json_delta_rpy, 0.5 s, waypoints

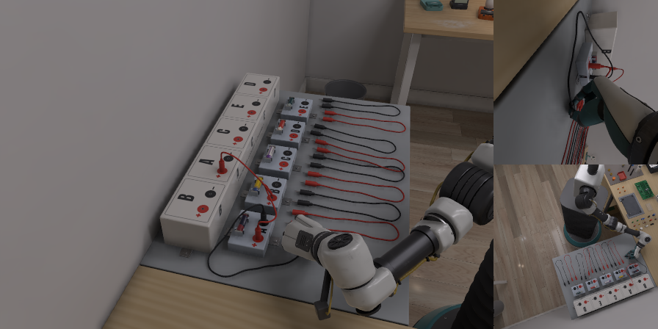R 525 -336 833, -61 -38 -69, 52 -85 0, 0, tips 15 37 123, 16 59 125, 7 45 63, -10 43 56, -22 42 51. Base. Camera 981 147 1576, -42 -66 -63, -84 54 -2

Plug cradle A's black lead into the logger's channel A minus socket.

{"arm": {"position": {"x": -3.4, "y": -13.7, "z": 43.4}, "rotation": {"roll": 1.2, "pitch": -0.8, "yaw": -0.5}, "thumb": {"thumb_x": 1.6, "thumb_y": 5.9, "thumb_z": -1.4}, "index": {"index_x": 0.6, "index_y": -6.3, "index_z": -1.3}, "middle": {"middle_x": 0.0, "middle_y": 0.0, "middle_z": -1.0}, "ring": {"ring_x": -0.1, "ring_y": 0.2, "ring_z": -0.1}, "little": {"little_x": 0.9, "little_y": 0.0, "little_z": 0.1}}, "base": {"forward": 0.0, "left": 0.1, "turn_left": 0.0}}
